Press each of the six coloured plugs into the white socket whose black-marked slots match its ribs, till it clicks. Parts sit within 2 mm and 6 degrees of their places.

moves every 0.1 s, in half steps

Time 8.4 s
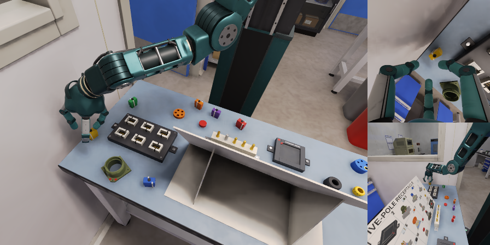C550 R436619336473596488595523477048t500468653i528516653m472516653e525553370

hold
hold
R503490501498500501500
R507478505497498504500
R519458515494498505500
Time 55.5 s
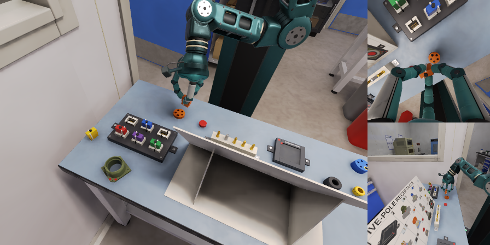C550 R510609367489599498493501600014t500484652i513507651m486508652e580559390

R423488407495476507500m521486485
R426510412497480499500m521486486
R439534428502484490500m521486486
R454548449505490484500m521486486
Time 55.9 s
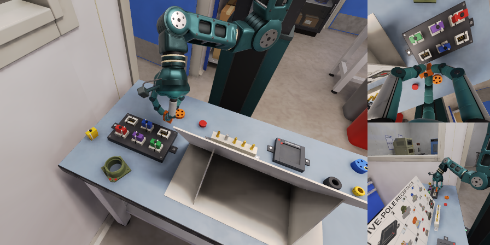C550 R494612348491600496477502597014t500484652i512507651m487508652e560562389

R474546471507496483500m521486486
R486534485505498488500m521486486
R495522494504498494500i482488488m521485486
R497512499503500496500i482488488m521485486
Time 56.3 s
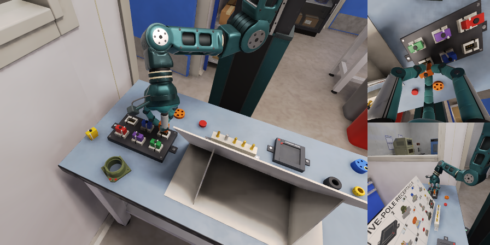C550 R492618345499600500475500597014t500484652i513507651m487508652e550562385

R500506500i482488488m520485486
Ri482488488m520485486
Ri482488488m520485486
Ri482488488m520485486
R500500500i482488488m520485486
Ri482488488m520485486
Ri482488488m520485486
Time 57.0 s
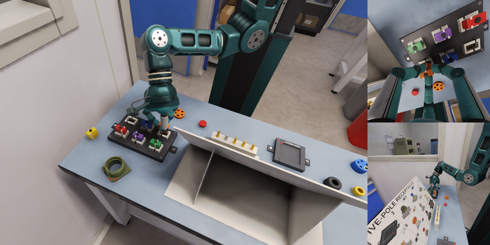C550 R492619345500600500476499597014t500484652i513507651m486508652e549561385

Ri482488488m520485486
Ri482488488m520485486
R499504498496498497500i482488488m520484486
R499510498i482488488m520484486
R498512501496498497500i482488488m520484486
R498512501i482488488m520484486
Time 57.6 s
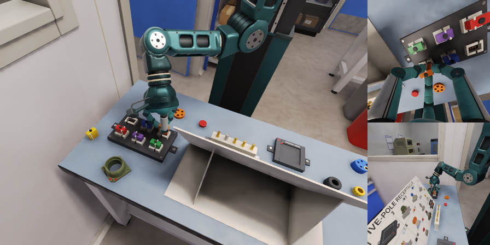C550 R492620345501600498475502597014t500484652i513507651m486508652e549561385

R500512500i482488488m520484486
R502512499i482488488m520484486
Ri482488488m520484486
R500502500i482488488m520484486
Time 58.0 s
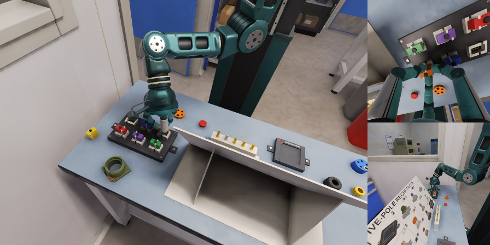C550 R492623345501600498474502597014t500484652i513507651m486508652e549561385

Ri482488488m520484486
Ri482488488m520484486
R500502500i482488488m519483486
R500510500i482488488m519483486
R500520500t499518490i483488488m519483486
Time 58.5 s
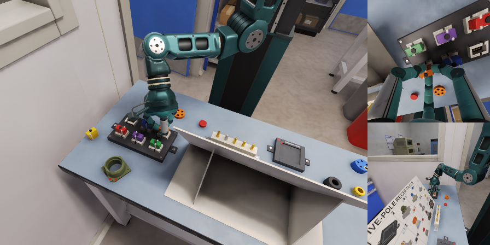C550 R492624345501600498475502597014t500484652i513507651m487508652e548561385

R500522500i483488488m519483486
R500522500t499518490i483488489m519483486
R503524501i483488489m519484487
R502526499t500518491i480489487m522487486
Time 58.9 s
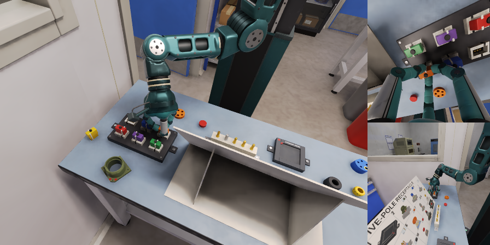C550 R491625345500600497474503597013t500485652i512507651m487508651e548561385

hold
R502524499
R502514499
R503504501
R502498499
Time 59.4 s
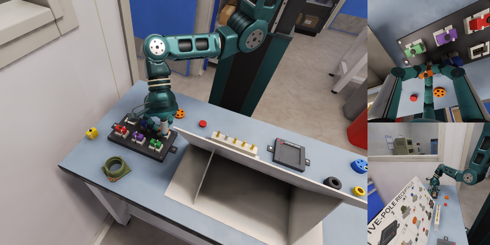C550 R492624345501600498474502597014t500484652i512507651m487508651e548561385

R500494500
R500492500
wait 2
R500496500t500514493i485491491m517490490
R500494500t500505498i495497497m506496497
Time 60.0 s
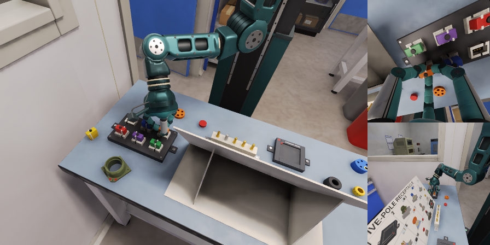C550 R492624345501600498475502597014t500484652i513507651m486508652e548561385

R500482500t500499500i501500500m499500500
R498464501503500501500t500499500
R484438504504500504500t500499499i501501499m499501499
R464422509507500505500t500496500i504502500m497502500
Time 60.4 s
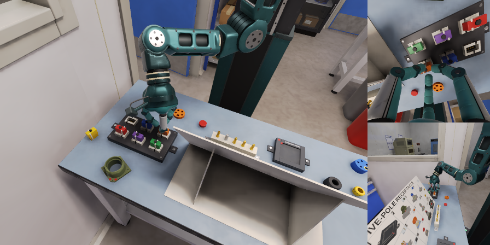C550 R490617345500600499474500597016t500483652i513508651m485508652e548561385

R434418511509500509500t500490500i510506501m491505500
R412426511509500513500t500486501i513508502m488507501
R401442512511500512500t500489500
R405458512513498512500
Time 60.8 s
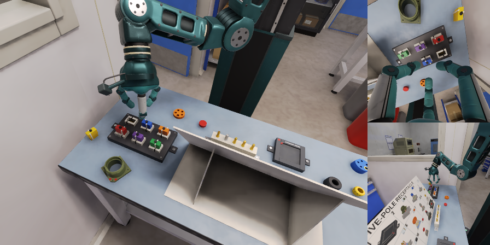C550 R474602347492600506475493596042t500469653i525514652m475515652e535559381

R427474510511498508500
R453484508509498504500
R479492504505498502500
R494498501
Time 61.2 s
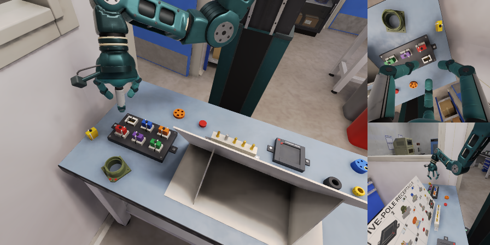C550 R463598349488599512474486595047t500468652i527516653m473516653e526555378

hold
hold
B501500500
B509500500
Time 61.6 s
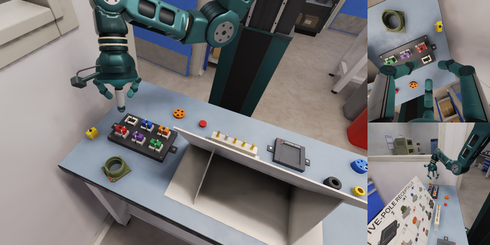C550 R463598349488599512473485595047t500468652i527516653m473516653e526555378

B523500499
B533500495
B531499490
B518499491
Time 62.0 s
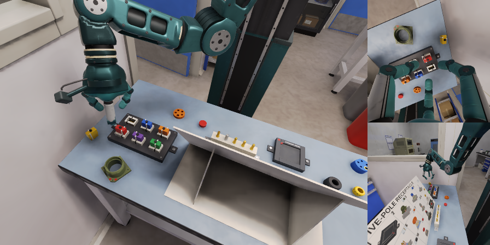C550 R458598336488599512473485595047t500468652i527516653m473516653e522555368

hold
hold
hold
hold
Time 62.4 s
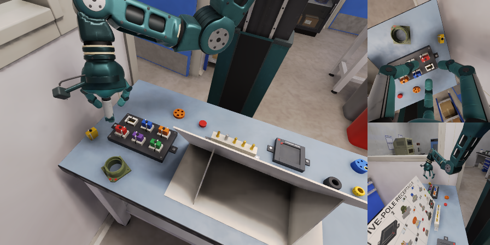C550 R458597340488599511474486596047t500468652i527516653m473516653e521555367

hold
hold
hold
hold
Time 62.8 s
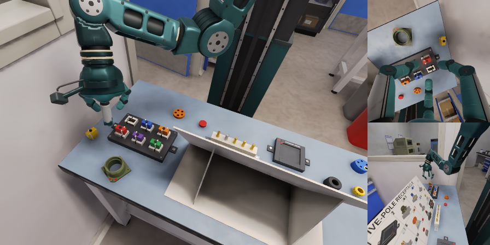C550 R458598337488599512474485595047t500468652i527516653m473516653e521555367

hold
hold
R499504498 B500500500
R498516496e500516500
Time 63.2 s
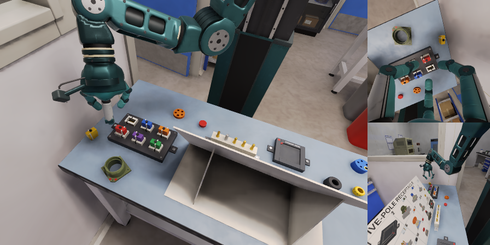C550 R458598338488599512474485595047t500468652i527516653m473516653e521555367

R499532498e500532500
R501544502e500544500
R501542502e500544500
R500532500e500536500
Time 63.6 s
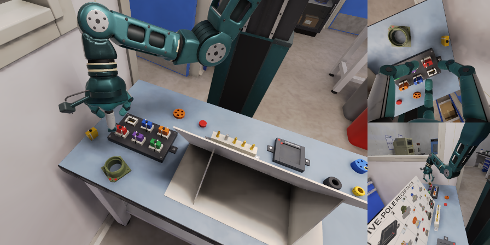C550 R458607338488599512474485595047t500468652i527516653m473516653e521563367

R501516497e500520500
R499504498
R500500500
hold
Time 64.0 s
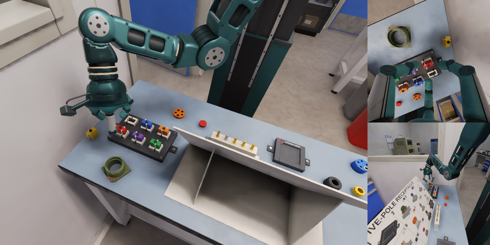C550 R458608338488599512474485595047t500468652i527516653m473516653e521565367

hold
R487502502504500498500
R471506506509498495500
R441510516514498493500
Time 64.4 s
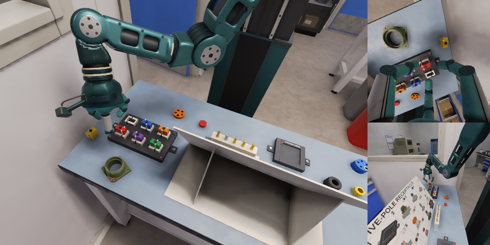C550 R454609339490598516472482594047t500468652i527516653m473516653e518564366

R418514528517498494500
R418524528516496496500
R436536524514494497500
R461540511511494499500
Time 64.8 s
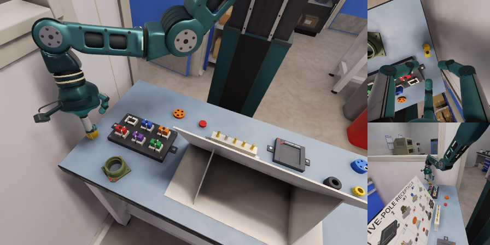C550 R439614345493596526469473591047t500468652i527516653m473516653e503554363

R479534502
R492524497503498501500
R496516497
R498508496
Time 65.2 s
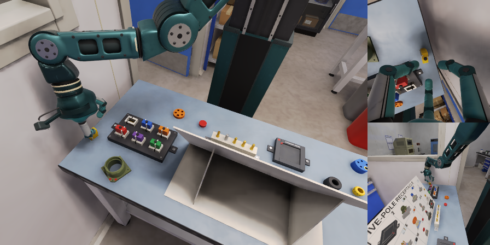C550 R437619344493596528468471590047t500468652i527516653m473516653e499551362

hold
hold
hold
R502514499t500505500i495497500m505497500
R502530499501502502500t500511500i490494500m510494500
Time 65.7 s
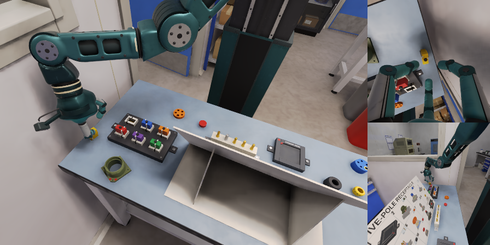C550 R437620344492596528468471590045t500469652i527515653m473515653e499551362

R500542500t500512500i489494500m511494500
R499544498t500512500i489494500m511493500
R499534498t500502500i497498499m503498499
R500522500t500507497i490494495m511494495
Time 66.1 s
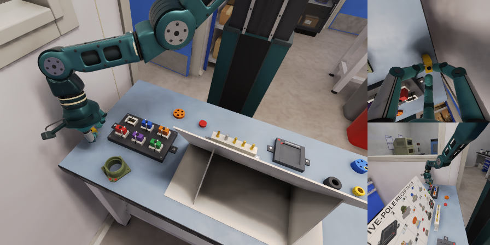C550 R437628344492595529469470590019t500482652i516509653m485509653e497549361

R500512500t500513493i482490489m517490489
Rt500518491i478487486m521488486
Ri479488487m517490489
R500504500m515491490
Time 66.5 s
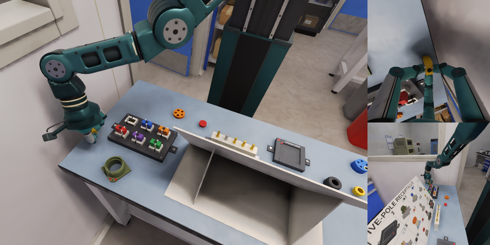C550 R437629344492596528469470590012t500484651i513508651m491505649e496548361

R500506500
hold
hold
R503500501500502500500
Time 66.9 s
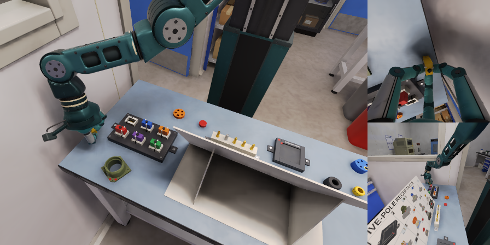C550 R437630344492596528469471590012t500484651i513508651m491505649e496548361

R504494503499506503500
R506482504499512507500
R512468505498518514500t500513494i483489490m512493493
R522456509495526521500t500511495i487491493m508495495
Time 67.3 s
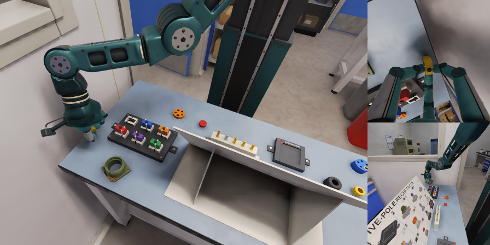C550 R438626344489595528478470593011t500484651i513508651m491505649e503554363

R533450512491532522500i486490492m510494495
R545446518488540522500t500514494i483488490m512493493
R556444521488548520500t500515492i481487488m514491491
R573446526486558512500t500516491i480486487m515491489
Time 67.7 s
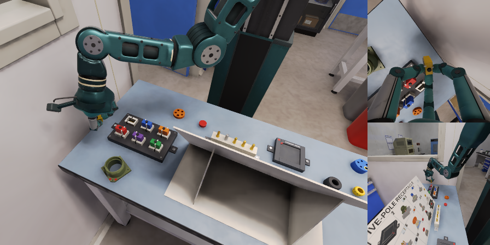C550 R444617347482595525503475597012t500484651i514508651m491505650e521565368

R583452527484568504500i481486487
R580474529485574492500i481486487m515491490
R566500525485576483500t500516492i481486487m514491490
R546528519490576476500i481486487
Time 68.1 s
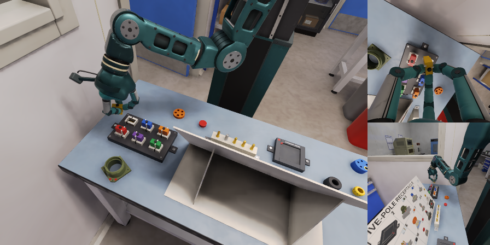C550 R461609352493598521548485587011t500484651i513508651m492505649e535570372

R530546514493572472500t500510495i487489492m508495495
R515544508497556477500i487489492
R506532504501538484500i487489492
R503518501502522490500t500513494i485488491m510493494
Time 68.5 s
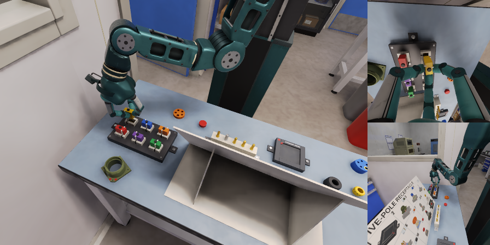C550 R467618355519597514579477556012t500484651i514508651m491505649e533570372

R502510499499514494500t500511495i488489492m508494495
R500506500i488489492
R500504500500502500500i488488492m508494495
Ri488488492m508494495
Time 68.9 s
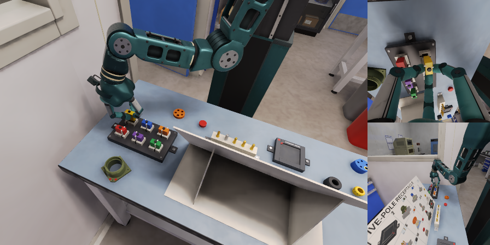C550 R467619355522597512582475551012t500484651i514508651m491505649e532569372

Ri488488492m508494495
Ri488488492m508494495
R501500502i488488492
Rt501511494i488488492
Ri488488492m508495495
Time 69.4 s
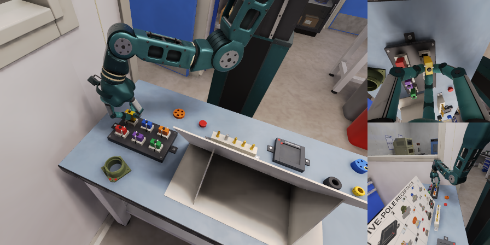C550 R467620355522597512582475551012t500484651i514508651m491505649e533569372

Ri488488492m508495495
R500502500501498506500i488488492m508495495
R502504499501494511500i488488492m508495495
R504504500501494511500i488488492
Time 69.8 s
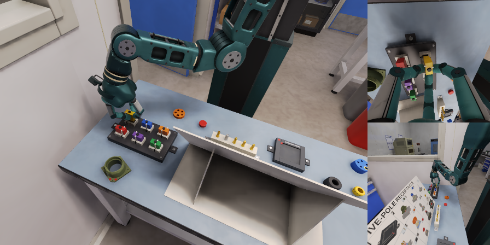C550 R467620355517598513582478553012t500484651i514508651m491505649e535570372

R503504501499496507500t501512494i488487492
R500506500t501512494i488487492
R498510501i488487492m507495496
R500512500t501512494i488487492m507495496
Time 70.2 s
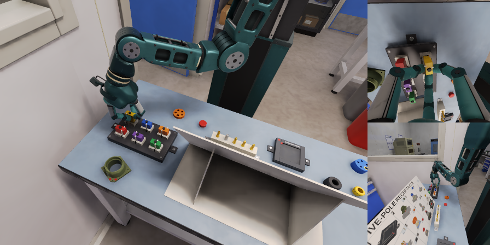C550 R467622355515598513582480554012t500484651i514508651m491505650e537570373

R500512500t501512494i488487492m507495496
R502508499t501512494i488487492m507495496
Rt501512494i488487492m507495495
Rt501512494i488487492m507495496
